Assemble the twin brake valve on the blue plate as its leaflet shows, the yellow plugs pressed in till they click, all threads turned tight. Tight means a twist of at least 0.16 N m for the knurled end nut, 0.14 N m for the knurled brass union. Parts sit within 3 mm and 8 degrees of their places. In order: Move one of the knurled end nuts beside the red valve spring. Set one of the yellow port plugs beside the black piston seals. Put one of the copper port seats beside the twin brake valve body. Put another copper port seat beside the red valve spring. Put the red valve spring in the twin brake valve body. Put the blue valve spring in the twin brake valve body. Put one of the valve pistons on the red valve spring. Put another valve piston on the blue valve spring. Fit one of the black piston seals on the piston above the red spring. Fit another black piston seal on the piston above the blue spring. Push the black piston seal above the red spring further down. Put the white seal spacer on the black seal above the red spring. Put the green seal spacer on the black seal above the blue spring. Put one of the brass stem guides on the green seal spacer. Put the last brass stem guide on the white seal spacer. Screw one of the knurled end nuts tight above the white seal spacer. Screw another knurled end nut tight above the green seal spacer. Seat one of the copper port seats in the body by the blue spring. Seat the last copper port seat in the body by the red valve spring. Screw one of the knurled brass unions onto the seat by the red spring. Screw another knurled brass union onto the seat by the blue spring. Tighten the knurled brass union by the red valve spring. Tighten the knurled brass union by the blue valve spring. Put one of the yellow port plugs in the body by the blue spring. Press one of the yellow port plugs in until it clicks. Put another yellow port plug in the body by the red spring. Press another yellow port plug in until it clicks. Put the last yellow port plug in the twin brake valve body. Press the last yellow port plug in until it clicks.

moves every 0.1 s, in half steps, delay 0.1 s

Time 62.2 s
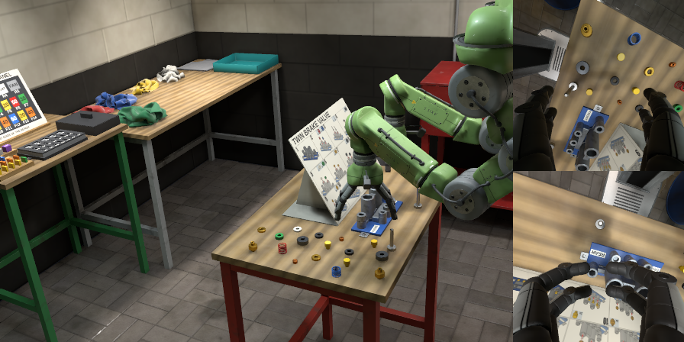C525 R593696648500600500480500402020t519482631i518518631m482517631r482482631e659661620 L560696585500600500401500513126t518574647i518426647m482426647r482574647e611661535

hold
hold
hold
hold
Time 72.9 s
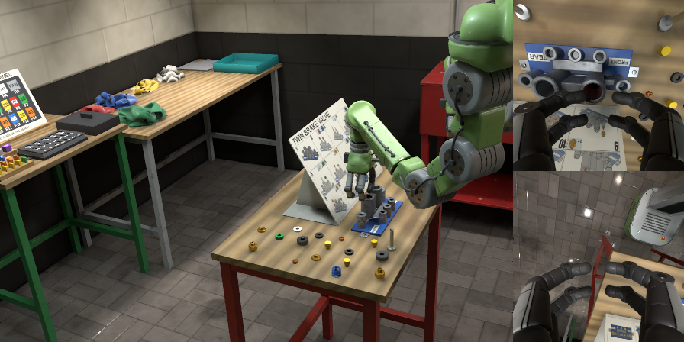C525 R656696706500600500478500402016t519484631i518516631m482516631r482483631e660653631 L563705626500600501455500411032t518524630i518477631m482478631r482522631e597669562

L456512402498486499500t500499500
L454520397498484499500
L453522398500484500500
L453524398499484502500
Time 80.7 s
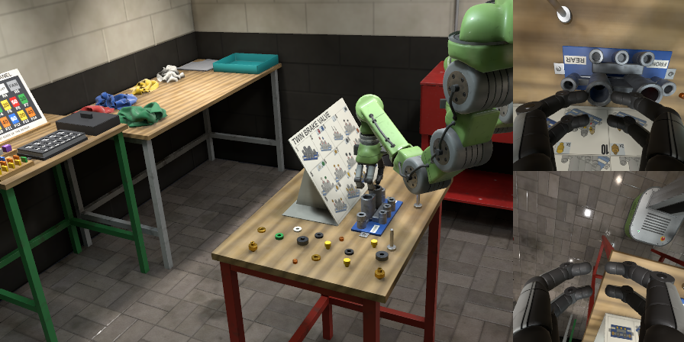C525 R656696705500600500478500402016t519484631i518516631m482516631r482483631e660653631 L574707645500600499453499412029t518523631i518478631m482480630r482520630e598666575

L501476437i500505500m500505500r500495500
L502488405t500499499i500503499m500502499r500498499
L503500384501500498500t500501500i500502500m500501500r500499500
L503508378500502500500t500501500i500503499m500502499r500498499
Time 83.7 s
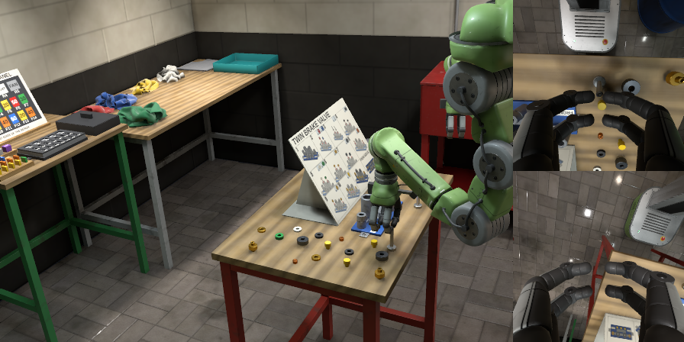C525 R656696705500600500478500402016t519484631i518516631m482516631r482483631e660653631 L574712588500600500451500413008t518512630i518488631m482488630r482512630e615675528

Lt500497500i500505500m500505500r500495500
Lt500502500i500501500m500505500r500495500
Li500500499m500505500r500495500
Lt500498498i500504497m500502498r500498498
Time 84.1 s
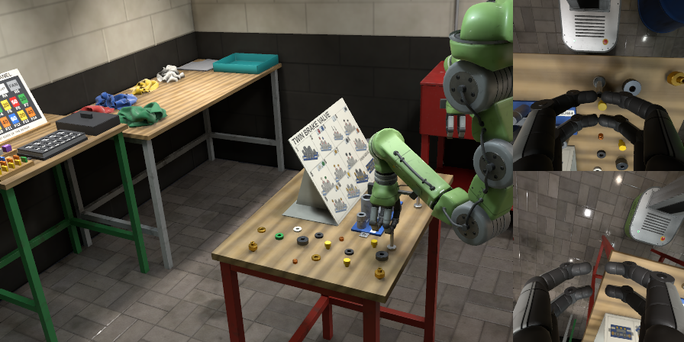C525 R656696705500600500478500402016t519484631i518516631m482516631r482483631e660652631 L574713588500600500451500413005t518511631i518491631m482493631r482507631e615674527

L501500498t500495498i500507497m500504497r500496497
Lt500495498i500507497m500505496r500495496
Lt500495498i500508496
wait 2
L497482514
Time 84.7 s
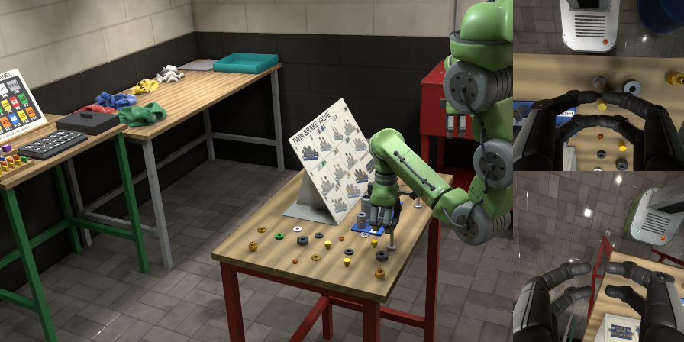C525 R656696705500600500478500402016t519484631i518516631m482516631r482483631e660652631 L574713588500600500451500413004t518511631i518491631m482494630r482506629e615674527

L492460533
L486444559
L481436578
L479434590
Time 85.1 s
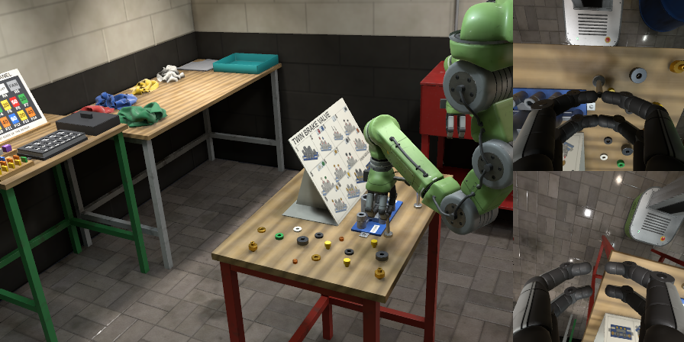C525 R656696705500600500478500402016t519484631i518516631m482516631r482483631e660652631 L572704598500600500451500413004t518511631i518491631m482494629r482506629e611671534

L478436592500500500500
L478438592
L479442588
L481460578
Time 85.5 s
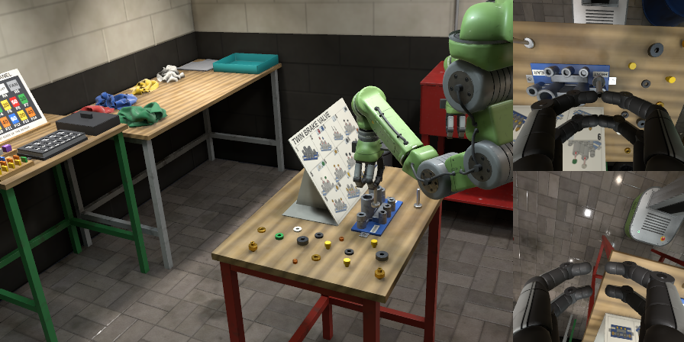C525 R656696705500600500478500402016t519484631i518516631m482516631r482483631e660652631 L568691618500600499451499413004t518511631i518491631m482494629r482506629e602657552

L486482563
L491504537
L497518514
L500514500
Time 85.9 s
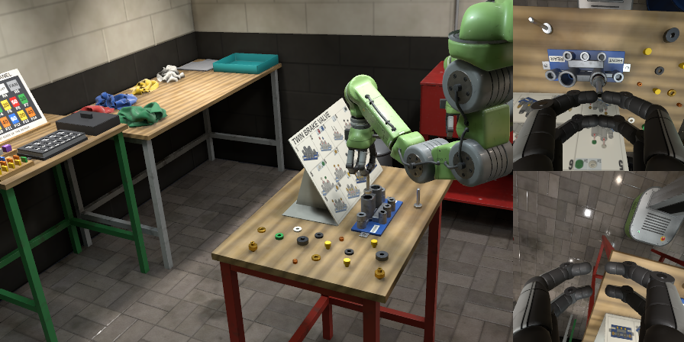C525 R656696706500600500478500402016t519484631i518516631m482516631r482483631e660652631 L565689630500600499451499413004t518511631i518491631m482494629r482506629e596653565

L501504496
hold
Le505458491
Le503458491
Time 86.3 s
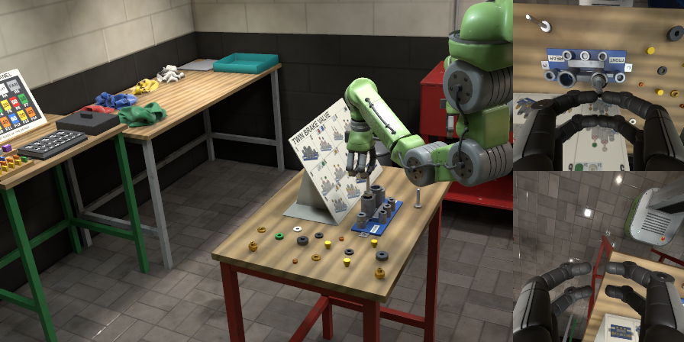C525 R656696705500600500478500402016t519484631i518516631m482516631r482483631e660652631 L565690630500600500451500413004t518511631i518491631m482494629r482506629e596655565

Le503458491
Le503458491
Le503458491
Le503458491
hold
L501500498
L499510497
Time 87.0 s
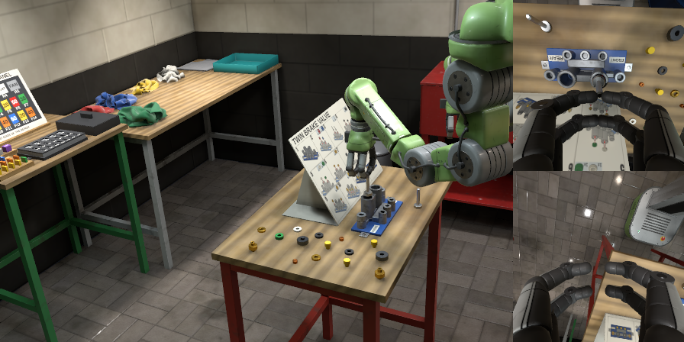C525 R656696705500600500478500402016t519484631i518516631m482516631r482483631e660652631 L565690630500600500451500413004t518511631i518491631m482494629r482506629e596655565

L499522496e501510496
L502530494e503508492
L501532496e505508493
L501530496
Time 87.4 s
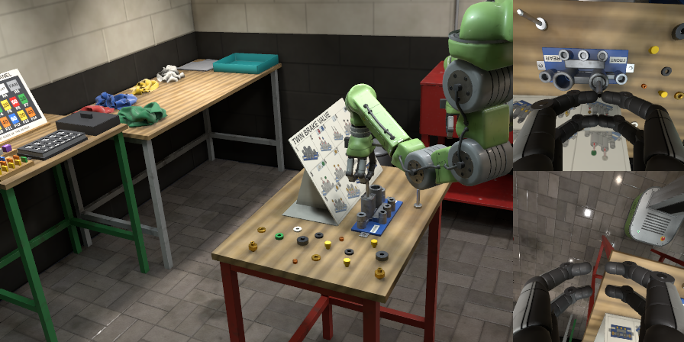C525 R656696705500600500478500402016t519484631i518516631m482516631r482483631e660652631 L565696630500600500451500413004t518511631i518491631m482494629r482506629e597657564

L501528498
L501522498
L501516498t500496497i500506497m500503498r500497498
L501506496500498500500t500499499i500502499m500501499r500499499
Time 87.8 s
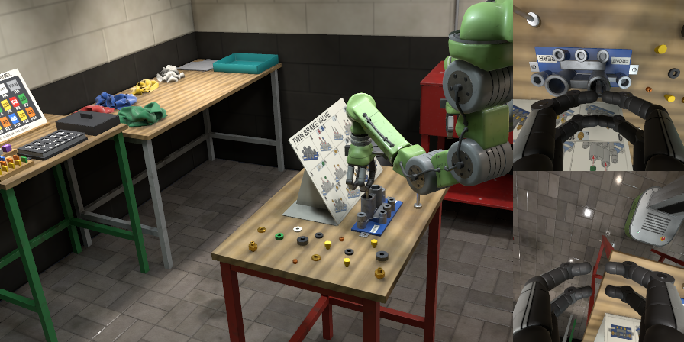C525 R656696705500600500478500402016t519484631i518516631m482516631r482483631e660652631 L565701630500600500451500413004t518511631i518491631m482494629r482506629e597660563

L501500496500496500500t500501500i500499500m500499500r500501500
Lt500502500m500499500r500501500
Lt500503500i500497500m500498500r500502500
Lt500505500i500494500m500493500r500506500
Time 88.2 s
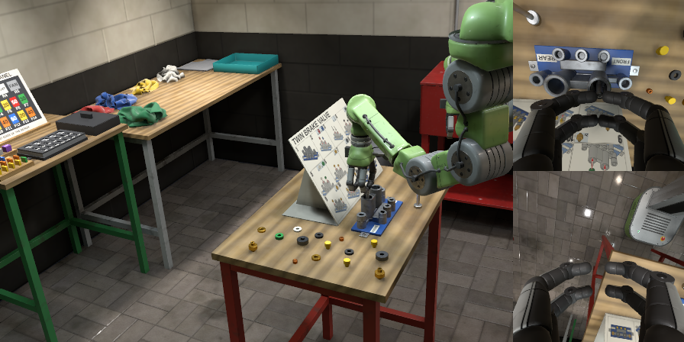C525 R656696705500600500478500402016t519484631i518516631m482516631r482483631e660652631 L565702630500600500453500412006t518512631i518490631m482493630r482508630e597660563

Li500494500m500492501r500508501
Lt500502500
hold
L503498497t500499499i500500499m500499500r500501500
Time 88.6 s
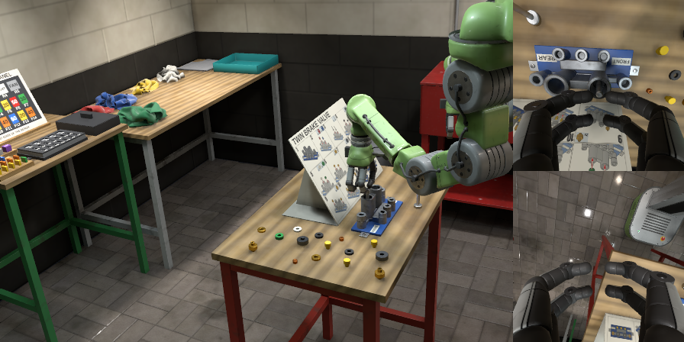C525 R656696705500600500478500402016t519484631i518516631m482516631r482483631e660652631 L565702630500600500453500412016t518517631i518484631m482485630r482515630e597660563

L513488500
L529480508t500499500
L557488520
L579502528
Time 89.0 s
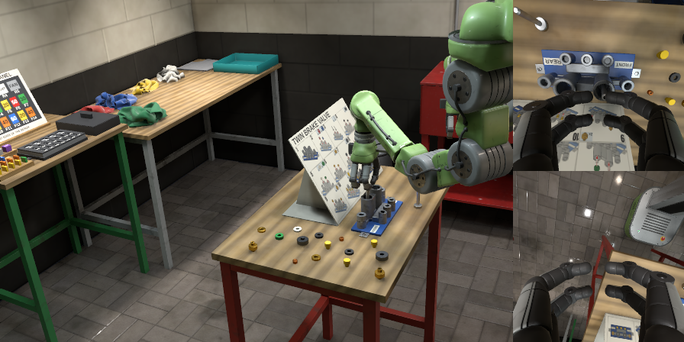C525 R656696705500600500478500402016t519484631i518516631m482516631r482483631e660652631 L569699631500600500453500412015t518516631i518485630m482485630r482515630e598659563

L590514532
L592520533500502500500
L592522535
L590522532
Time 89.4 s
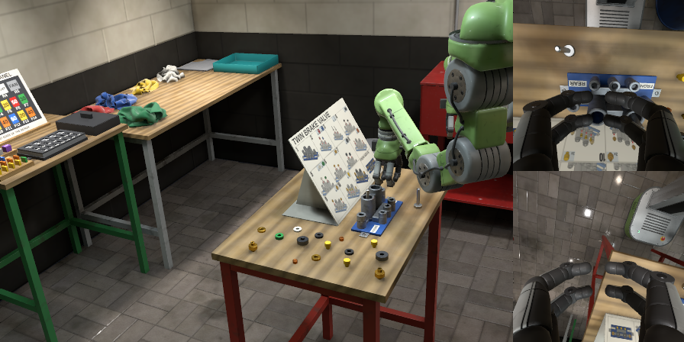C525 R656696705500600500478500402016t519484631i518516631m482516631r482483631e660652631 L588703638499600499452499412015t518515631i518485630m482485630r482515630e604661566

L579520528503502499500
L566518523
L544516514
L525512507
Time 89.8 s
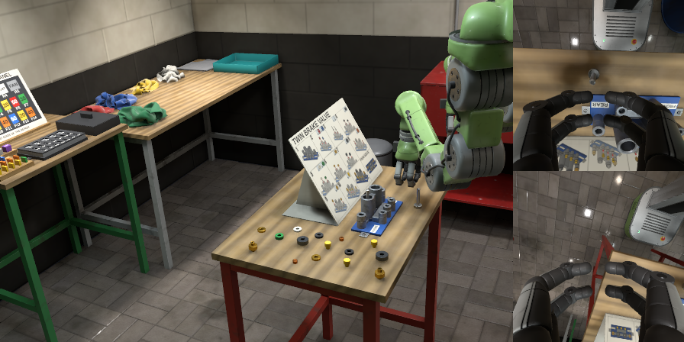C525 R656696705500600500478500402016t519484631i518516631m482516631r482483631e660652631 L604708645499600499451499413015t518515631i518485630m482485630r482515630e609663570

L511506500
hold
hold
hold
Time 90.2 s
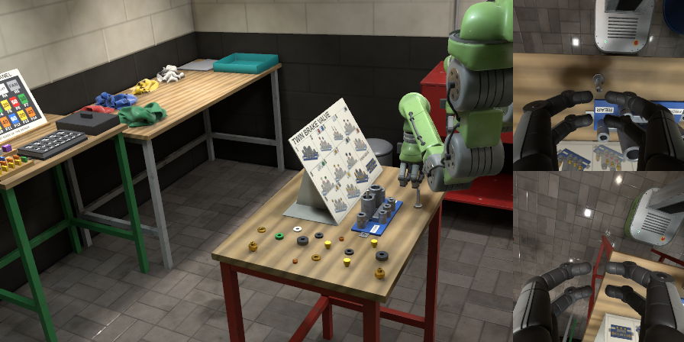C525 R656696705500600500478500402016t519484631i518516631m482516631r482483631e660652631 L606709645500600500451500413015t518515631i518485630m482485630r482515630e610664570

hold
L503510497
L503520497t500497500i500502500m500503500r500497500
L503520497t500495500i500504500m500505500r500495500
L501512496i500504500r500495500
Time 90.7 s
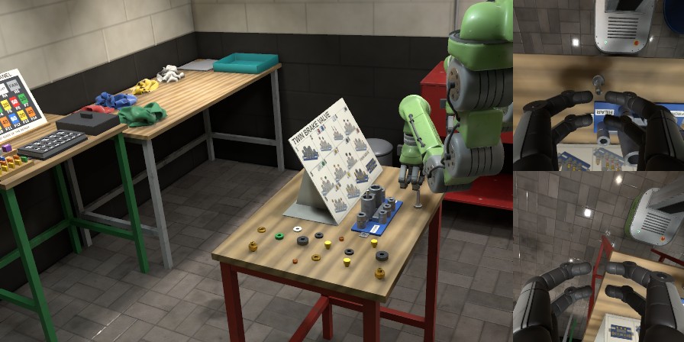C525 R656696705500600500478500402016t519484631i518516631m482516631r482483631e660652631 L607711645500600500451500413014t518515631i518485630m482485630r482515630e610665570

Lt500496500i500505500m500505500r500495500
L499500497t500497500i500505500m500505500r500495500
Lt500501500i500502500m500505500r500495500
Li500501500m500502500r500498500
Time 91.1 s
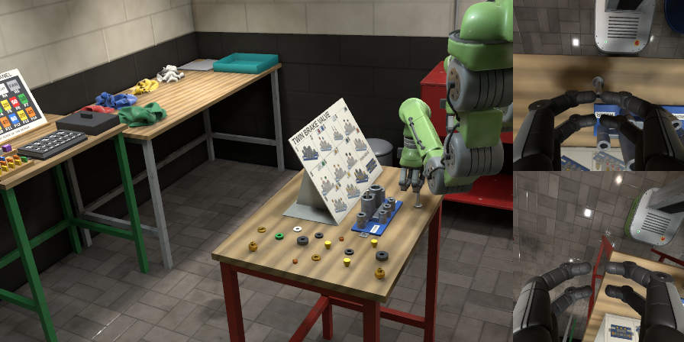C525 R656696705500600500478500402016t519484631i518516631m482516631r482483631e660652631 L607713645500600500451500413005t518510631i518489631m482491631r482509631e610665569

Lt500498498i500504498m500502498r500498498
Lt500496498i500505497m500504497r500496497
L501496496
L499478496t500495498i500506497m500504498r500496498
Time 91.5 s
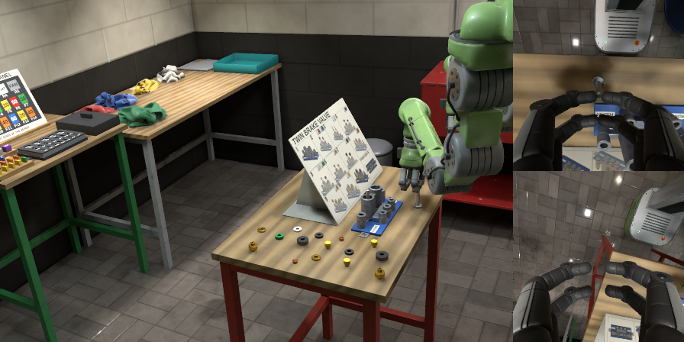C525 R656696705500600500478500402016t519484631i518516631m482516631r482483631e660652631 L607713645500600500451500413005t518510630i518490631m482493630r482506630e610665569

L496454499i500507496m500505497r500495497
L481432500
L463420497
L440428496
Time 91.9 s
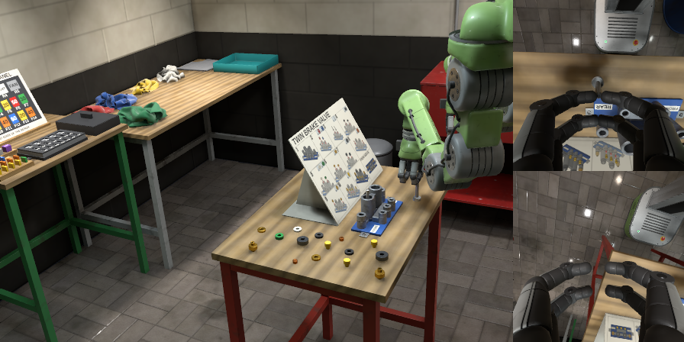C525 R656696705500600500478500402016t519484631i518516631m482516631r482483631e660652631 L605704645500600500451500413004t518510631i518490631m482494629r482506629e609662571

L420442497
L410456496
L410464498
L418476496
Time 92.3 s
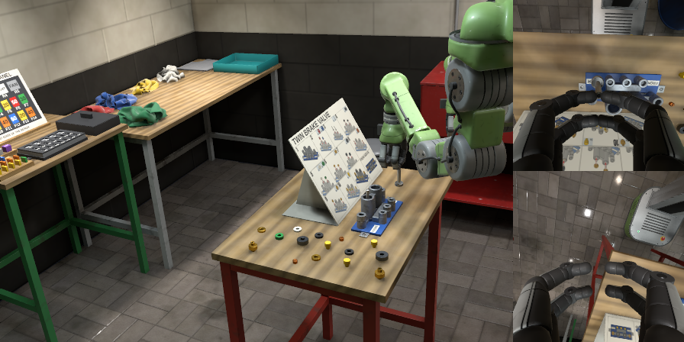C525 R656696705500600500478500402016t519484631i518516631m482516631r482483631e660652631 L589691645500600500451500413004t518510631i518490631m482494629r482506629e603654573

L431488497
L456502497
L480510497
L495508496500500500500
